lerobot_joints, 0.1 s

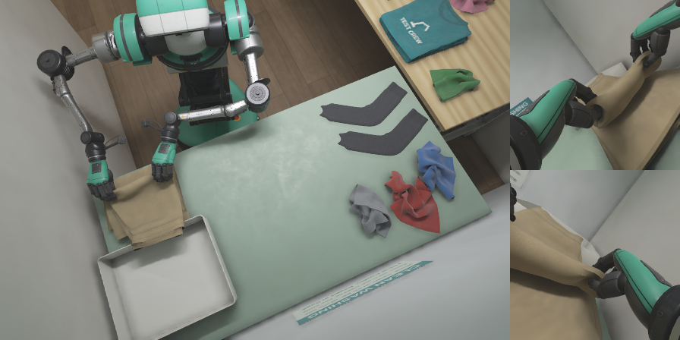R joints 77 85 -70 112 -163 23 -108, 644 -356 91, 62 6 -78, 78 7 62, 3, tips 17 43 122, 23 62 126, 5 60 126, -13 56 122, -27 56 109. L joints 97 9 -91 98 5 -70 87, 600 -173 93, 59 -22 -78, -74 24 -63, 1, tips 19 -46 121, 22 -64 126, 5 -60 126, -13 -54 122, -28 -55 109. Torso joints 133. Base. Camera 963 162 1206, -29 2 -96, 15 99 -2
{"right_j1.pos": 77.5, "right_j2.pos": 85.3, "right_j3.pos": -69.7, "right_j4.pos": 112.2, "right_j5.pos": -163.3, "right_j6.pos": 22.7, "right_j7.pos": -107.7, "right_grip.pos": 3, "right_thumb_x.pos": 17.2, "right_thumb_y.pos": 43.0, "right_thumb_z.pos": 122.1, "right_index_x.pos": 23.0, "right_index_y.pos": 61.6, "right_index_z.pos": 126.1, "right_middle_x.pos": 4.6, "right_middle_y.pos": 60.4, "right_middle_z.pos": 125.8, "right_ring_x.pos": -13.4, "right_ring_y.pos": 56.3, "right_ring_z.pos": 122.4, "right_little_x.pos": -27.3, "right_little_y.pos": 56.0, "right_little_z.pos": 109.5, "left_j1.pos": 97.0, "left_j2.pos": 8.9, "left_j3.pos": -90.8, "left_j4.pos": 97.8, "left_j5.pos": 5.4, "left_j6.pos": -70.2, "left_j7.pos": 87.0, "left_grip.pos": 1, "left_thumb_x.pos": 19.5, "left_thumb_y.pos": -45.8, "left_thumb_z.pos": 120.8, "left_index_x.pos": 22.3, "left_index_y.pos": -63.6, "left_index_z.pos": 126.4, "left_middle_x.pos": 4.9, "left_middle_y.pos": -59.9, "left_middle_z.pos": 126.0, "left_ring_x.pos": -12.8, "left_ring_y.pos": -53.7, "left_ring_z.pos": 122.1, "left_little_x.pos": -27.7, "left_little_y.pos": -55.3, "left_little_z.pos": 109.2, "t1.pos": 133.4, "forward.pos": 0.0, "left.pos": 0.0, "turn_left.pos": 0.0}

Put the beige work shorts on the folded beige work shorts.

{"right_j1.pos": 62.9, "right_j2.pos": 86.9, "right_j3.pos": -55.5, "right_j4.pos": 113.7, "right_j5.pos": -162.5, "right_j6.pos": 21.9, "right_j7.pos": -108.7, "right_grip.pos": 0, "right_thumb_x.pos": 19.4, "right_thumb_y.pos": 69.9, "right_thumb_z.pos": 107.8, "right_index_x.pos": 20.0, "right_index_y.pos": 41.3, "right_index_z.pos": 117.8, "right_middle_x.pos": 4.6, "right_middle_y.pos": 50.1, "right_middle_z.pos": 121.0, "right_ring_x.pos": -12.9, "right_ring_y.pos": 53.3, "right_ring_z.pos": 121.3, "right_little_x.pos": -27.2, "right_little_y.pos": 56.0, "right_little_z.pos": 109.5, "left_j1.pos": 96.6, "left_j2.pos": 8.4, "left_j3.pos": -91.1, "left_j4.pos": 98.9, "left_j5.pos": 5.2, "left_j6.pos": -71.9, "left_j7.pos": 87.3, "left_grip.pos": 0, "left_thumb_x.pos": 19.4, "left_thumb_y.pos": -68.0, "left_thumb_z.pos": 108.7, "left_index_x.pos": 20.1, "left_index_y.pos": -40.4, "left_index_z.pos": 117.2, "left_middle_x.pos": 5.0, "left_middle_y.pos": -48.6, "left_middle_z.pos": 120.7, "left_ring_x.pos": -12.8, "left_ring_y.pos": -53.3, "left_ring_z.pos": 122.0, "left_little_x.pos": -27.7, "left_little_y.pos": -55.2, "left_little_z.pos": 109.2, "t1.pos": 131.7, "forward.pos": 0.0, "left.pos": 0.0, "turn_left.pos": 0.0}
